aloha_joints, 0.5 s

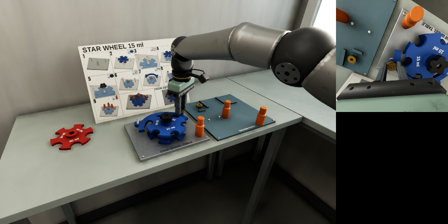R joints -2 63 -28 45 25 76 153, 739 -104 52, 0 0 -100, -15 99 0, 27. Torso joints 506. Base. Camera 336 399 422, 58 -63 -51, -73 -68 0
[-0.028, 1.106, -0.483, 0.786, 0.440, 1.327, 2.675, 0.24, 0.506, 0.000, 0.000, 0.000]

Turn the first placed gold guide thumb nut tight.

[-0.040, 1.110, -0.513, 0.789, 0.468, 1.329, 2.864, 0.00, 0.506, 0.000, 0.000, 0.000]
